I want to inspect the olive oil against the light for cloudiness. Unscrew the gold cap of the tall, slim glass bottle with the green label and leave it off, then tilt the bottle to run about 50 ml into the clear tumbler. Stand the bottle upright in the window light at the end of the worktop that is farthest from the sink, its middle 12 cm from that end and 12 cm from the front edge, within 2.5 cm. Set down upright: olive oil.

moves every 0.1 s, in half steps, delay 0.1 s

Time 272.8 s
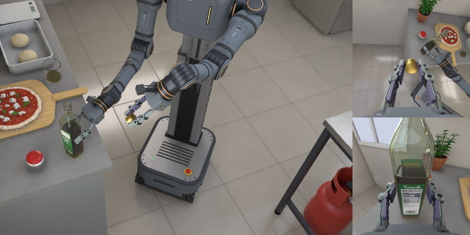C549 R433805479442518420419500559061e494792601 L491743453438578491462480590031e562739521

R503482503
R503470503497500500500
R501456507496500499500
R500446514492502497500
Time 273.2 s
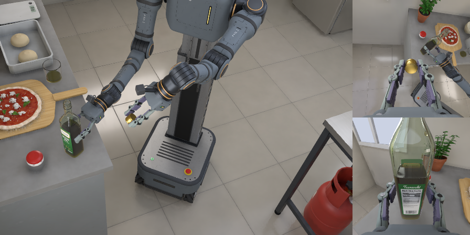C549 R433803479442517420419500559061e494792601 L491743453438578491462480590031e562739521

R495442530483504494500
R492444544476506490500
R489446561468506484500
R489450575462506478500
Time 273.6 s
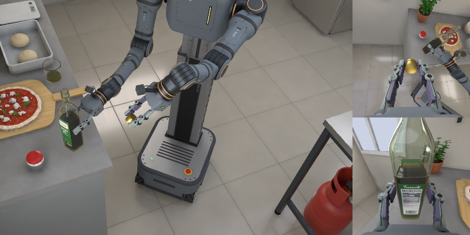C549 R432795483442513420420510560061e493792605 L491743453438578491462480590031e562739521

R489460583462506475500
R489474586465504473500
R490490585471504473500
R489504583474504473500
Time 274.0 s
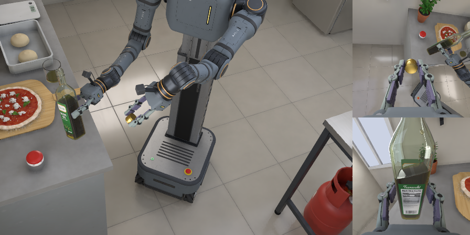C549 R429789496441505419425534557061e490793618 L491743453438578491462480590031e562739521

R490514579476504473500
R490520576478502474500
R490522573479502473500
R492522572481500474500
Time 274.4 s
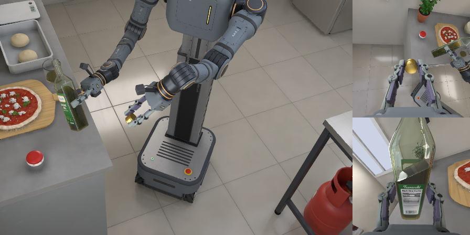C549 R427792509441504420433552552061e484791632 L491743453438578491462480590031e562739520

R495520569482502473500
R496518568481500474500
R498516566481502474500
R499514565481500474500
